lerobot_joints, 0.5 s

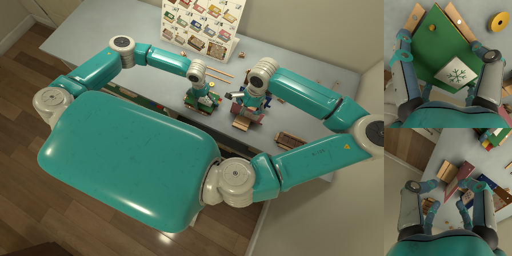R joints 80 72 -72 129 95 -85 90, 358 -250 170, -1 0 -100, 96 -29 0, 53, tips 0 -33 123, 33 0 123, 0 33 123, -32 0 123. L joints 77 16 -80 86 -105 77 81, 402 -37 25, 2 -9 -100, 100 -8 3, 98, tips 0 58 123, 81 0 119, 0 -53 123, -83 0 119. Torso joints 437. Base. Camera -13 -217 845, 29 19 -94, 39 -92 -6
{"right_j1.pos": 79.8, "right_j2.pos": 72.4, "right_j3.pos": -71.9, "right_j4.pos": 128.5, "right_j5.pos": 95.3, "right_j6.pos": -84.6, "right_j7.pos": 89.7, "right_grip.pos": 42, "right_thumb_x.pos": 0.0, "right_thumb_y.pos": -33.2, "right_thumb_z.pos": 122.7, "right_index_x.pos": 32.8, "right_index_y.pos": 0.0, "right_index_z.pos": 123.2, "right_middle_x.pos": 0.0, "right_middle_y.pos": 33.1, "right_middle_z.pos": 123.0, "right_ring_x.pos": -32.3, "right_ring_y.pos": 0.0, "right_ring_z.pos": 122.7, "left_j1.pos": 76.7, "left_j2.pos": 15.8, "left_j3.pos": -80.1, "left_j4.pos": 86.2, "left_j5.pos": -105.0, "left_j6.pos": 76.8, "left_j7.pos": 81.0, "left_grip.pos": 77, "left_thumb_x.pos": 0.0, "left_thumb_y.pos": 58.0, "left_thumb_z.pos": 123.5, "left_index_x.pos": 81.4, "left_index_y.pos": 0.0, "left_index_z.pos": 118.8, "left_middle_x.pos": 0.0, "left_middle_y.pos": -53.0, "left_middle_z.pos": 123.1, "left_ring_x.pos": -83.2, "left_ring_y.pos": 0.0, "left_ring_z.pos": 118.7, "t1.pos": 436.6, "forward.pos": 0.0, "left.pos": 0.0, "turn_left.pos": 0.0}

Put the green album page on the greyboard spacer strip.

{"right_j1.pos": 79.8, "right_j2.pos": 72.4, "right_j3.pos": -71.9, "right_j4.pos": 128.5, "right_j5.pos": 95.3, "right_j6.pos": -84.6, "right_j7.pos": 89.7, "right_grip.pos": 42, "right_thumb_x.pos": 0.0, "right_thumb_y.pos": -33.3, "right_thumb_z.pos": 122.7, "right_index_x.pos": 33.3, "right_index_y.pos": 0.0, "right_index_z.pos": 123.2, "right_middle_x.pos": 0.0, "right_middle_y.pos": 33.2, "right_middle_z.pos": 122.9, "right_ring_x.pos": -31.7, "right_ring_y.pos": 0.0, "right_ring_z.pos": 122.6, "left_j1.pos": 76.7, "left_j2.pos": 15.8, "left_j3.pos": -80.1, "left_j4.pos": 86.2, "left_j5.pos": -105.0, "left_j6.pos": 76.7, "left_j7.pos": 81.0, "left_grip.pos": 88, "left_thumb_x.pos": 0.0, "left_thumb_y.pos": 64.9, "left_thumb_z.pos": 123.3, "left_index_x.pos": 83.2, "left_index_y.pos": 0.0, "left_index_z.pos": 117.4, "left_middle_x.pos": 0.0, "left_middle_y.pos": -61.9, "left_middle_z.pos": 123.0, "left_ring_x.pos": -84.7, "left_ring_y.pos": 0.0, "left_ring_z.pos": 118.3, "t1.pos": 436.5, "forward.pos": 0.0, "left.pos": 0.0, "turn_left.pos": 0.0}
